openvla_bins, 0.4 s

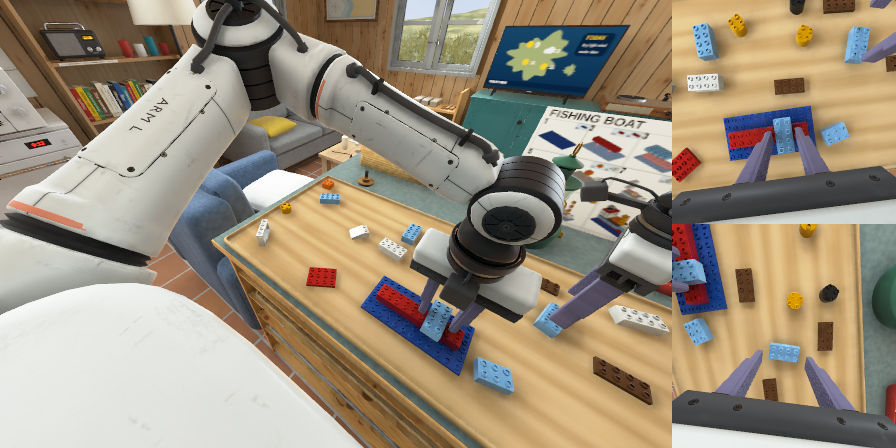R 410 141 390, 0 75 66, 82 -38 43, 78. L 179 155 385, 9 68 73, 78 41 -47, 41. Base. Camera 432, 0 -76 -65

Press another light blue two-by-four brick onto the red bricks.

128 128 128 128 128 128 155 130 102 135 128 153 158 154 128 128 128
